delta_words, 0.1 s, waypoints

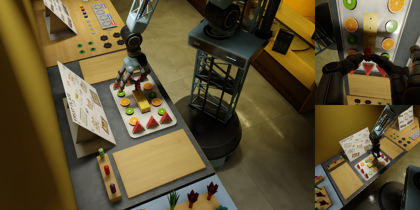R -100 967 1027, 5 100 5, -92 7 -39, 15, tips 0 -21 176, 30 105 171, 0 17 178, -30 105 171. Base. Camera 1129, 0 75 66, 100 0 0

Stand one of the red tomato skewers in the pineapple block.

R down 11 close 14t500503499i500500500m500494498r500500500 B501500500
